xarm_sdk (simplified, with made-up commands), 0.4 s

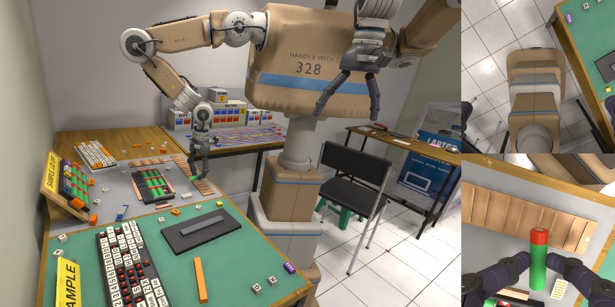R 30 -374 55, 2 -3 -100, 77 64 -1, 11, tips 0 -14 145, 0 14 146. L 283 -26 380, 0 0 -100, 0 -100 0, 126, tips 0 75 146, 0 -74 147. Base. Camera 827 -379 482, -91 14 -38, 10 99 11
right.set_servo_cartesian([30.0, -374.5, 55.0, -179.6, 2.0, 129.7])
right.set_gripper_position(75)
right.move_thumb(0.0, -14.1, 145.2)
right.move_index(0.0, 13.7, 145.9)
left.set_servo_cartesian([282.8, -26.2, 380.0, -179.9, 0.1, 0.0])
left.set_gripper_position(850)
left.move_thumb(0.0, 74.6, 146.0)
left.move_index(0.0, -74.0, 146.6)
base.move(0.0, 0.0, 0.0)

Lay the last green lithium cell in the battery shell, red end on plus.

right.set_servo_cartesian([57.3, -432.9, 57.8, -172.7, 3.9, 175.3])
right.set_gripper_position(0)
right.move_thumb(0.0, -0.2, 139.1)
right.move_index(0.0, -7.1, 135.9)
left.set_servo_cartesian([282.8, -26.5, 380.0, -180.0, 0.1, 0.0])
